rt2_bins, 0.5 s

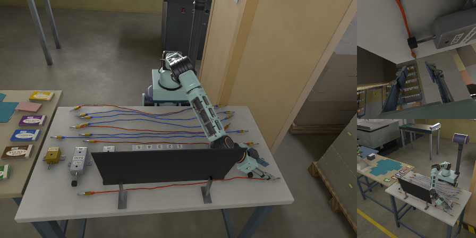R 665 359 1000, 2 83 -56, -100 2 0, 58. Base. Camera 1202 -153 1809, -72 14 -68, 11 99 9

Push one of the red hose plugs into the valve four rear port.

0 130 139 108 127 128 121 214 128 128 128
